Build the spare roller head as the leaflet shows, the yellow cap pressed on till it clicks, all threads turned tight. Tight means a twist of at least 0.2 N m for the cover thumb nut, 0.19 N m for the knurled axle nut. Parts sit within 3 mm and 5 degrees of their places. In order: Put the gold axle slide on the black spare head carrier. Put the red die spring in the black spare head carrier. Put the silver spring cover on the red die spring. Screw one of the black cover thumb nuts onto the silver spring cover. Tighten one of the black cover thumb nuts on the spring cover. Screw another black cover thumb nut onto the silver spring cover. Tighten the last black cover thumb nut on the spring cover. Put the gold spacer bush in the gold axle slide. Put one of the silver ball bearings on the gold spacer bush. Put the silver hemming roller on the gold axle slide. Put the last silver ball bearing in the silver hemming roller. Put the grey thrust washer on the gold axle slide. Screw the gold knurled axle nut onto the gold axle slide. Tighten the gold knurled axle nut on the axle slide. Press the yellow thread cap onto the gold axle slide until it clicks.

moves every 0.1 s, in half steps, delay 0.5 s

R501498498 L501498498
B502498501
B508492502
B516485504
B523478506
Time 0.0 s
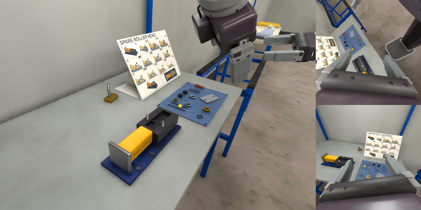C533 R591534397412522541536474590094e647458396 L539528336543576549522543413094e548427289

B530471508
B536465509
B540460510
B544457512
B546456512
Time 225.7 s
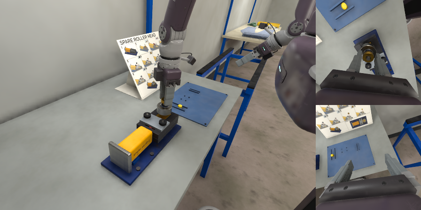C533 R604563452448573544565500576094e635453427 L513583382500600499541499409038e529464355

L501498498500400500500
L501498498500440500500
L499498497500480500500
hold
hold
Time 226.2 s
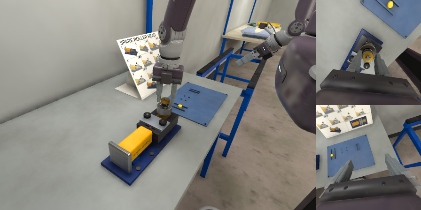C533 R604563452448573544565500576094e635453427 L513583382500600500600500499038e529463355

L501500496502534501483
L501500496502570501500
L501498498500590500500
L501498498499602502500
L501498496499608502500
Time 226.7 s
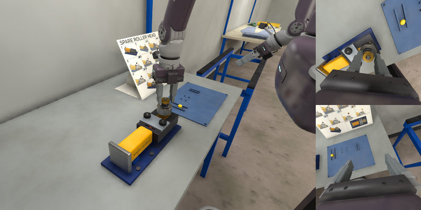C533 R604563452448573544565500576094e635453427 L513583382500600500596500527038e529464355

L501498498500608500500
L501498498500606500500
L501498498502608501500
L501498498502608501500
L501498498502608501500
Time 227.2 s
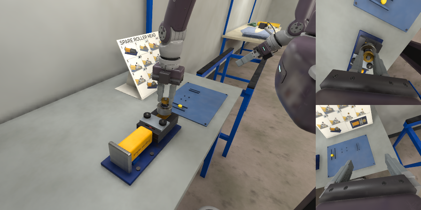C533 R604563452448573544565500576094e635453427 L513583382500600500588500453030e529464355

L501498498502606501500
L501498498502606501500
L501498498502608501500
L501498498502608501500
L501498498502608501500
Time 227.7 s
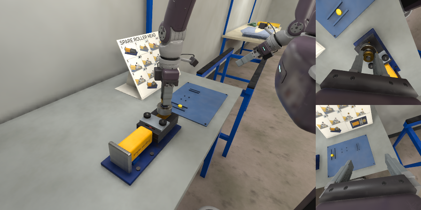C533 R604563452448573544565500576094e635453427 L513583382500600500504500400030e529464355

L501498498500608500500
L501498498500606500500
L501498498502606501500
L501498498502608501500
L501498498500608500500
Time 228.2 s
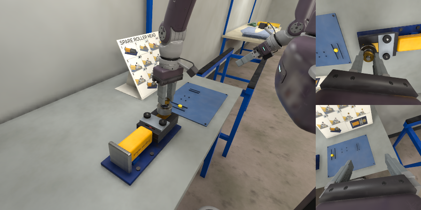C533 R604563452448573544565500576094e635453427 L513583382500600500415500447030e529464355

L501498498499608502500
L501498498502608501500
L501498498502608501500
L501498498501606503500
L501498498502606501500
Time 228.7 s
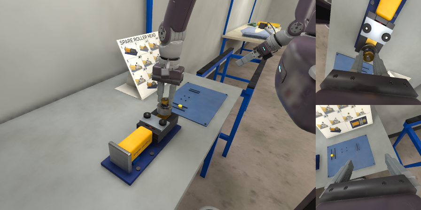C533 R604563452448573544565500576094e635453427 L513583382501600500411501546030e529464355

L501498498502608501500
L501498498502608501500
L501498498502600501500
L501498498502562501500
hold
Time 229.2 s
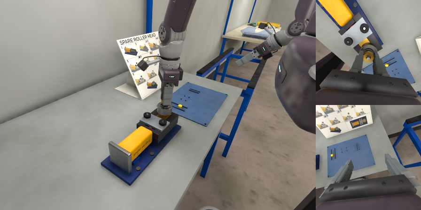C533 R604563453448573544565500576094e635453427 L513584382500600500494500600030e529464355

hold
hold
L501498498502466501510
L501498498502432501507
L501498496500410500500
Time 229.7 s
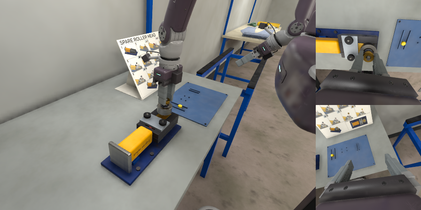C533 R604563452448573544565500576094e635453427 L513584382500600500568500574030e530464355

L501498496501398498500
L501498498501394498500
L499498497500392500500
L499498496500392500500
L501498496500394500500
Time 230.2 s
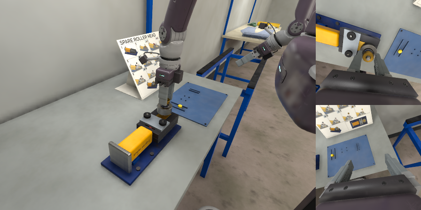C533 R604563452448573544565500576094e635453427 L513583382500600500529500596037e530464354

L501500498500394500500
L501500498500392500500
L501498496501392498500
L501498496501394498500
L501498498500392500500
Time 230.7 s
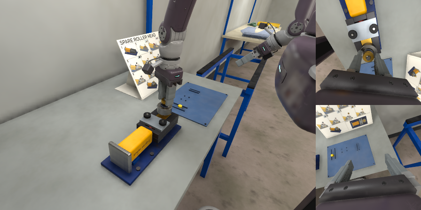C533 R604563452448573544565500576094e635453427 L513583382500600500440500580037e530464354

L501498498500392500500
L501498498501394498500
L499498496501394498500
Re501500498 L499498496500392500500e496496505
L501498496500392500500
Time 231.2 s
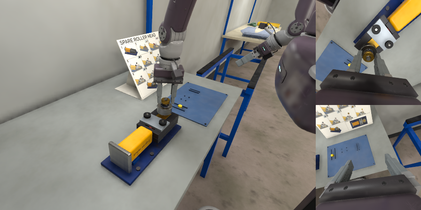C533 R604563452448573544565500576094e635453427 L513584382500600500401500489037e530464354

L501500498500394500500
L501500498500392500500
L501498498502392501500
L501498498502394501500
L501498496501394498500
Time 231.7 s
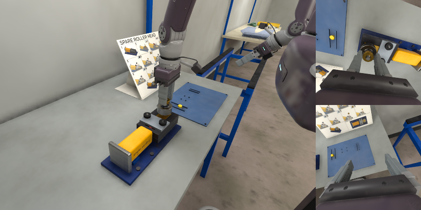C533 R604563453448573544565500576094e635453427 L513583382500600500460500409037e529464355

L501498496501392498500
L501498498500392500500
L501498498500394500500
L501498496500394500500
L499498496500400500500
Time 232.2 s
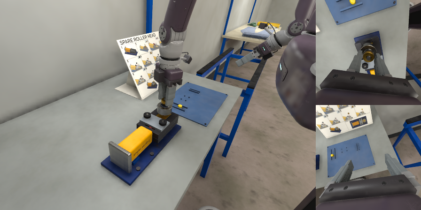C533 R604563453448573544565500576094e635453427 L513584382500600500558500419037e529464355

L499498497500438500500
hold
hold
hold
L501500496502534501484
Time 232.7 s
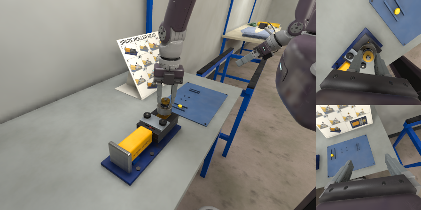C533 R604563453448573544565500576094e635453427 L513583382501600500600499509037e529464355

L501500496502568501500
L501498498500590500500
L501498498499602502500
L501498496501606503500
L501498498500608500500
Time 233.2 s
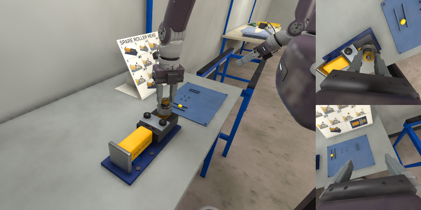C533 R604563453448573544565500576094e635453427 L513583382500600500597500522036e529464355

L501498498500608500500
L501498498502606501500
L501498498502606501500
L501498498500608500500
L501498498500608500500
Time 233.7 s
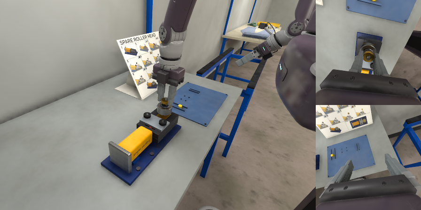C533 R604563453448573544565500576094e635453427 L513584382500600500577500436031e529464355

L501498498502608501500
L501498498502608501500
L501498498502608501500
L501498498500606500500
L501498498500606500500
